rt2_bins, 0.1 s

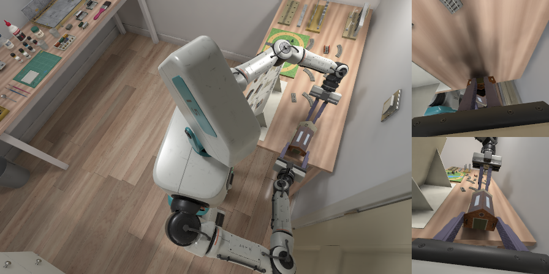R 404 234 62, 24 89 -37, 96 -26 0, 85. L 448 395 73, -18 -64 -74, 96 -27 0, 20. Base. Camera 188 -254 1098, -19 40 -90, 96 26 -9

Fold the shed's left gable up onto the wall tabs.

0 129 131 122 128 128 128 95 127 125 121 128 128 128 216 128 128 128
